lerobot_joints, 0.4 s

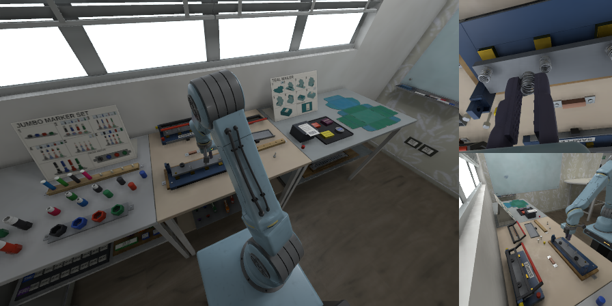R joints -16 32 -13 109 -2 47 -15, 537 50 100, 0 -1 -100, 0 100 -1, 14. Torso joints 530. Head -23 46. Camera 14 152 668, 64 -28 -72, -40 -92 0
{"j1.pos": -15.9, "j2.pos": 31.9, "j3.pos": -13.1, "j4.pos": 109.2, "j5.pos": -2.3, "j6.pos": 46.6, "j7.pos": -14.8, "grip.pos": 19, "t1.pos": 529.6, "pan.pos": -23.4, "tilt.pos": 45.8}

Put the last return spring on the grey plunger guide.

{"j1.pos": -29.4, "j2.pos": 35.3, "j3.pos": -14.1, "j4.pos": 102.0, "j5.pos": -2.4, "j6.pos": 51.5, "j7.pos": -3.6, "grip.pos": 14, "t1.pos": 530.1, "pan.pos": -23.4, "tilt.pos": 45.9}
